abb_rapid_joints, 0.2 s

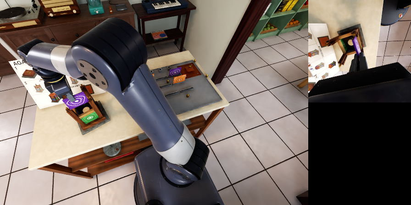R joints -42 38 66 2 74 117, 447 358 270, -1 4 -100, -97 -25 -1, 4. Torso joints 535. Base. Camera 7 132 757, 52 -18 -84, -33 -94 0
MoveAbsJ [-41.9,38.1,66.0,2.2,74.4,116.8], vmax, fine, tool0;
g_MoveTo 4.3;
Set_torso [534.8];
Set_base [0.0,0.0,0.0];

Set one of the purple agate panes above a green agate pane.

MoveAbsJ [-42.8,40.1,66.4,0.6,72.9,118.1], vmax, fine, tool0;
g_MoveTo 0.0;
Set_base [0.0,0.1,0.0];
